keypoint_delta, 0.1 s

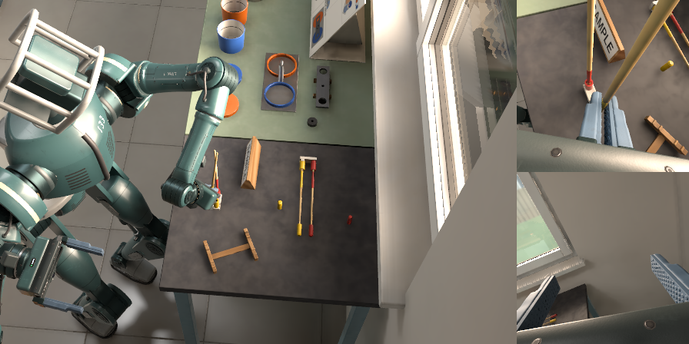R -316 1206 523, 97 11 -22, -23 12 -97, 110. L -99 1530 931, 35 78 51, 80 3 -60, 6. Base. Camera 2466, 2 84 54, 100 -2 0

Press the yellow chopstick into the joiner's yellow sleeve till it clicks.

R500500500 L495513502507479522515481514 B500500500
